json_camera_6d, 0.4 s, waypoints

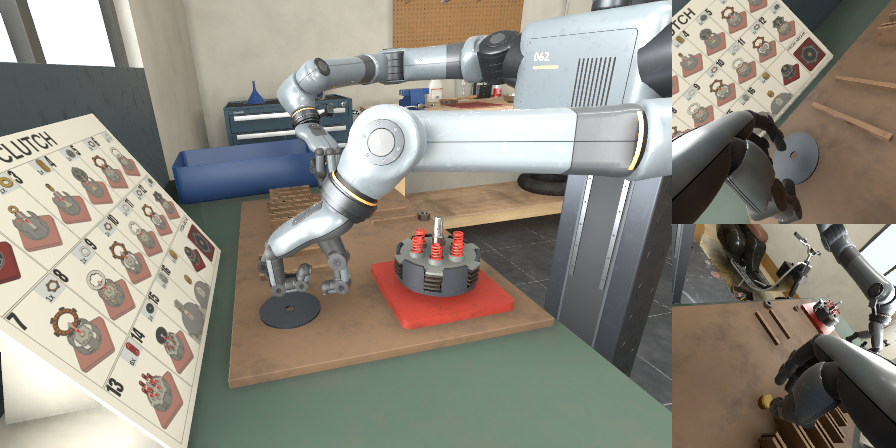R -23 -94 873, -1 94 34, 55 29 -79, 16, tips 17 30 124, 25 63 124, 6 63 125, -13 40 66. L -38 90 490, 5 92 38, 100 -2 -9, 22, tips 17 -19 107, 26 -73 109, 6 -44 75, -13 -40 67. Base. Camera 310, -6 -92 -38
{"right": {"position": [-0.023, -0.094, 0.873], "rotation": [0.836, -0.175, 0.520, 0.548, 0.288, -0.785], "gripper": 0.016, "thumb": [0.017, 0.030, 0.124], "index": [0.025, 0.063, 0.124], "middle": [0.006, 0.063, 0.125], "ring": [-0.013, 0.040, 0.066]}, "left": {"position": [-0.038, 0.090, 0.490], "rotation": [0.076, -0.380, 0.922, 0.996, -0.020, -0.091], "gripper": 0.022, "thumb": [0.017, -0.019, 0.107], "index": [0.026, -0.073, 0.109], "middle": [0.006, -0.044, 0.075], "ring": [-0.013, -0.040, 0.067]}, "base": [0.000, 0.000, 0.000]}

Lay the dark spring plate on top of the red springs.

{"right": {"position": [-0.023, -0.094, 0.873], "rotation": [0.837, -0.175, 0.519, 0.548, 0.288, -0.786], "gripper": 0.017, "thumb": [0.017, 0.030, 0.124], "index": [0.025, 0.063, 0.124], "middle": [0.006, 0.064, 0.125], "ring": [-0.013, 0.040, 0.067]}, "left": {"position": [-0.036, 0.117, 0.501], "rotation": [0.076, -0.380, 0.922, 0.996, -0.020, -0.090], "gripper": 0.022, "thumb": [0.017, -0.020, 0.108], "index": [0.026, -0.073, 0.109], "middle": [0.006, -0.043, 0.075], "ring": [-0.013, -0.040, 0.067]}, "base": [0.000, 0.000, 0.000]}
